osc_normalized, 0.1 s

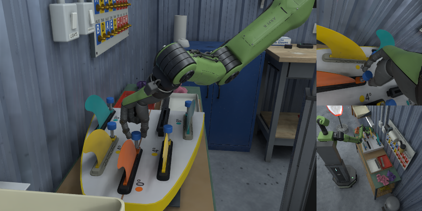R 458 -541 158, 0 0 -100, -25 -97 0, 1, tips 1 36 124, 29 59 125, 7 45 70, -10 42 62. Base. Camera 1021 -231 485, -85 -38 -36, -41 91 1

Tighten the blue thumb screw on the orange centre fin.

[0.000, 0.000, 0.000, 0.000, 0.000, 0.000, 1.00, 0.007, -0.003, 0.002, 0.000, 0.000, 0.000, 0.000, 0.000, 0.000, 0.000, 0.000, 0.000, 0.000, 0.000, 0.000]
